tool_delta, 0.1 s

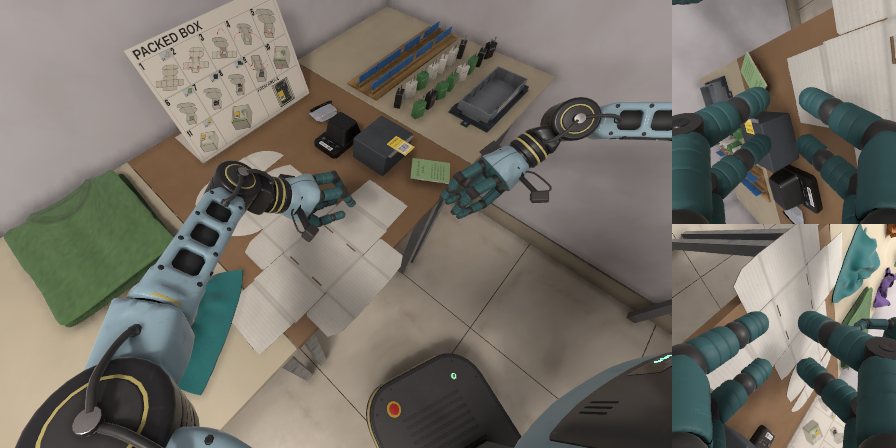R 219 492 331, -72 61 -32, -56 -79 -25, 18, tips 19 -17 131, 19 17 131, -19 17 131, -19 -17 131. L -4 492 339, 72 62 33, -56 79 -26, 18, tips 19 17 131, 19 -17 131, -19 -17 131, -19 17 131. Base. Camera 654, -2 86 51, 100 2 0

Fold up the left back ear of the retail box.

R500500500500500500501t500500500i500500500m500500500r500500500 L500500500500500500499t500500500i500500501m500500501r500500500 B500500502
